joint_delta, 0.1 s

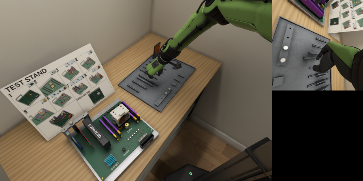R joints -61 61 61 9 56, 25 -664 64, -32 -28 -91, 95 -13 -30, 13, tips 16 27 124, 15 67 126, 6 44 74, -10 40 66. Torso joints 901. Base. Camera 390 -117 730, -25 -57 -78, -91 41 0

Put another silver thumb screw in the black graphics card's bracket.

R494488459635477499t500500500i499500500m500500500r500500500 T498 B500500500
